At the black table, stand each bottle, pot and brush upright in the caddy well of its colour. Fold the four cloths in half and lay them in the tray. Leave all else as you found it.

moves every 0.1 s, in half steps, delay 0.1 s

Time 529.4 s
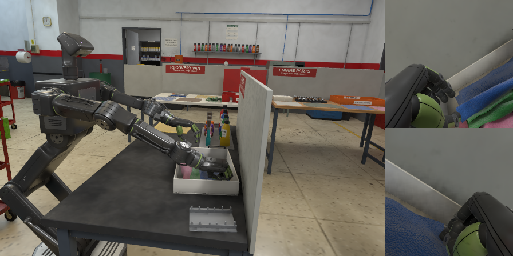C515 R534621484542590507591458498000t521544580i519539621m506544574r490540566l478539560e423556485 L500597538540591491409541502024t515473624i521433625m504434625r487433622l472431609e440572619

R492496502
Ri500501500
R499496502
R501496504i500499500
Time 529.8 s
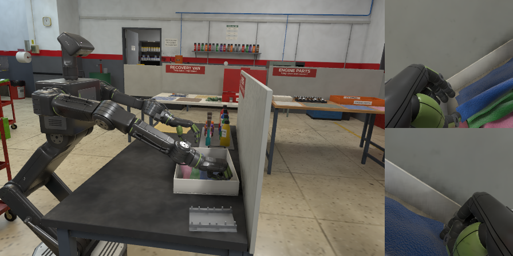C515 R533621484542590507591458498000t521544580i519541621m506544574r490540566l478539560e422555483 L500597538540591491409541502024t515473624i521433625m504434625r487433622l472431609e440572619

R503496505
R505496503i500498500
R505498503
R505496503
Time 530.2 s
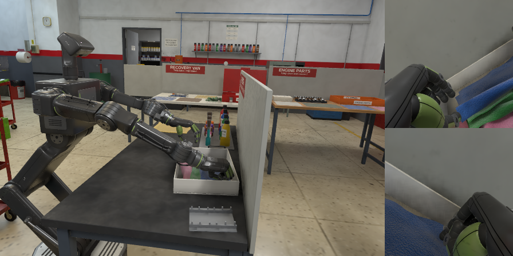C515 R535621484542590508591458498000t521544580i519540621m506544574r490540566l478539560e423557486 L500597538540591491409541502024t515473624i521433625m504434625r487433622l472431609e440572619

Ri500499499
hold
Ri500500499
Ri499502501
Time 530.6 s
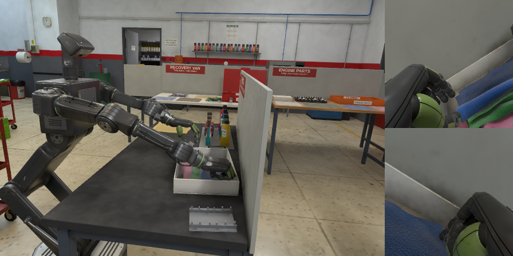C515 R536621484542590507591458498000t521544580i519539621m506544574r490540566l478539560e424559488 L501597538540591491409541502024t515473624i521433625m504434625r487433622l472431609e440572619

hold
hold
R499496502
R502496501
R505496503500498498500
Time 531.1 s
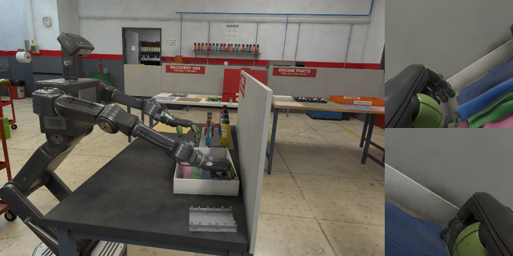C515 R537621484542590507591458498000t521544580i518541622m506543574r490540566l478539560e424561489 L500597538540591491409541502024t515473624i521433625m504434625r487433622l472431609e440572619

R503496503i499505502
R501496504500500500500i499506503
R497496505
Re499520513
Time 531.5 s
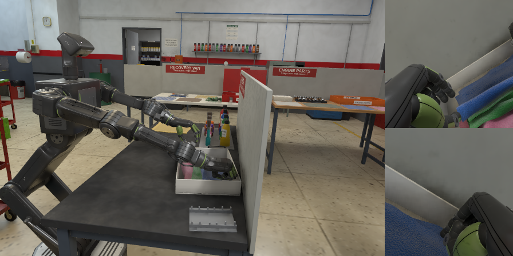C515 R538621484542590508591458498000t521544580i518546624m506543574r490540566l478539560e424566493 L501597538540591491409541502024t515473624i521433625m504434625r487433622l472431609e440572619

Ri500501500
hold
hold
hold
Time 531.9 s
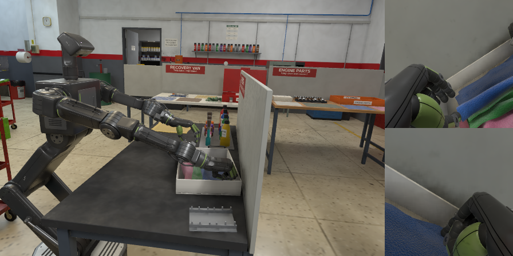C515 R538621484542590508591458498000t521544580i517547624m506543574r490540566l478539560e424567494 L501597538540591491409541502024t515473624i521433625m504434625r487433622l472431609e440572619

R492488502
R488480501
R482472503
R476472504
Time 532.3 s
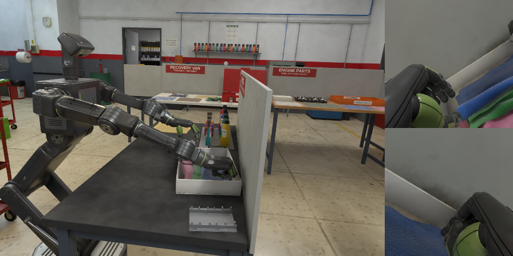C515 R537618484543590508590457498000t521544580i517548624m506543574r490540566l478539560e424562490 L501597538540591491409541502024t515473624i521433625m504434625r487433622l472431609e440572619

R470470504
R464470503
R460468504500500502500
R456466505
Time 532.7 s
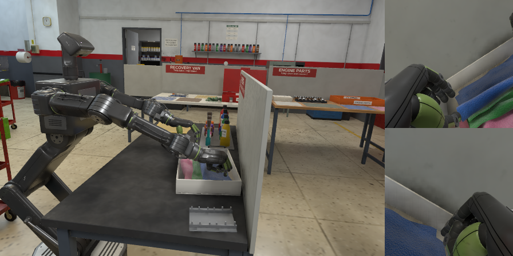C515 R531612484543590508590457498000t521544580i517548624m506543574r490540566l478539560e420549479 L501597538540591491409541502024t515473624i521433625m504434625r487433622l472431609e440572619

R454466506e469460458
R452466506501500504500e467466459
R453468508
R454468508499498504500
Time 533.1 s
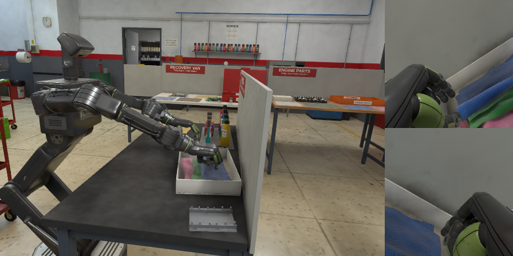C515 R522605485542591508591459497000t521544580i517548624m506543574r490540566l478539560e413540469 L500597538540591491409541502024t515473624i521433625m504434625r487433622l472431609e440573619

R456472507499498504500e471470476
R458472507e471480474
R462476506500500502500e473488476
R466476505501500504500e476490479
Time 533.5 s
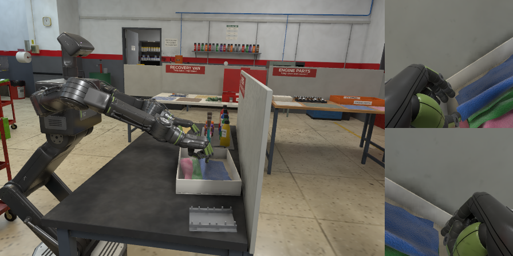C515 R513599485540591508592460498000t521544580i517548624m506543574r490540566l478539560e405534462 L501597538540591491409541502024t515473624i521433625m504434625r487433622l472431609e440572619

R470478506e479492483
R472482505e481496484
R476484504e484498487
R478486504499500502500e487496491
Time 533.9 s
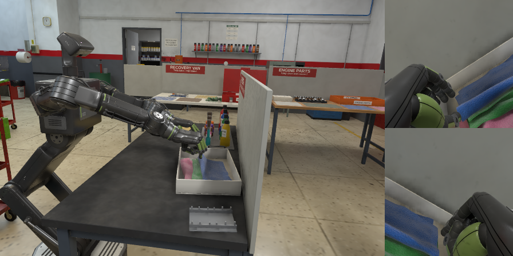C515 R507595486539592508592461497000t521544580i517548624m506543574r490540566l478539560e400532457 L501597538540591491409541502024t515473624i521433625m504434625r487433622l472431609e440572619

R483488504e490500492
R489488505e492506492
R493494504e497504497
hold
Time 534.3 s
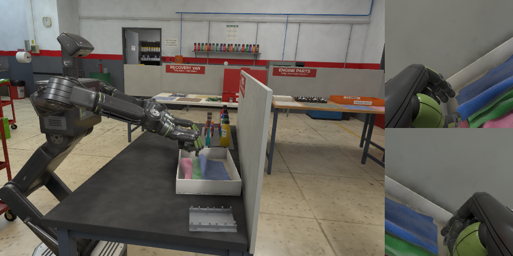C515 R504593486538592508593462498000t521544580i517548624m506543574r490540566l478539560e397532454 L500597538540591491409541502024t515473624i521433625m504434625r487433622l472431609e440572619

hold
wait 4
R500498502
hold
hold
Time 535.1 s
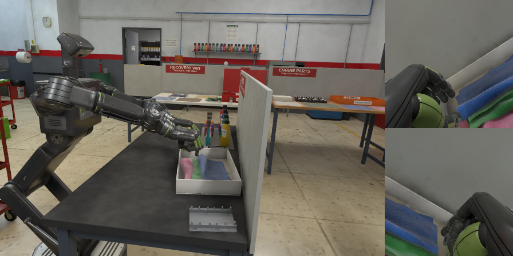C515 R504593486538592508593462498000t521544580i517548624m506543574r490540566l478539560e397532454 L500597538540591491409541502024t515473624i521433625m504434625r487433622l472431609e440572619

hold
R497492503 L499494502
R499480502e502482501 L499480502e500484498
R498462500e502464501 L499462502e500466498
R499448502e503452503 L499450502e500454498
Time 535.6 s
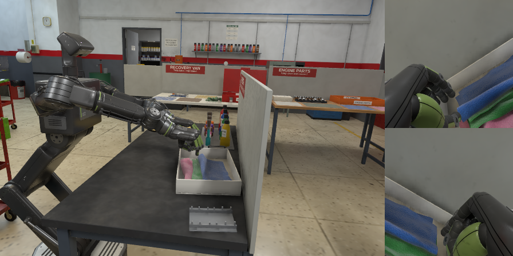C515 R504592486537592508593463498000t521544580i517548624m506543574r490540566l478539560e397531454 L501596538540591491409541502024t515473624i521433625m504434625r487433622l472431609e440571619

R497446503e501450504 L497446503e501454498
R497452503e503456503 L497452503e501458498
R497456503e503460503 L499456502e500460498
R499462502e504466501 L499464502e500464498
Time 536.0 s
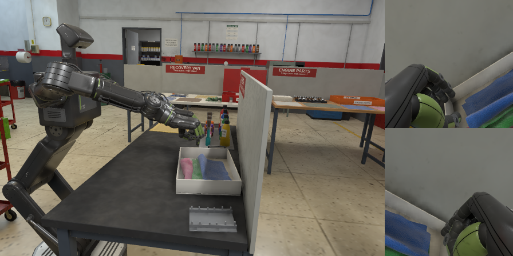C515 R504581486538592508593462498000t521544580i517548624m506543574r490540566l478539560e396520454 L500585538540591491409541502024t515473624i521433625m504434625r487433622l472431609e440561619

R499476502e506476500 L499478502e498472499
Re506494500
L499498502
hold
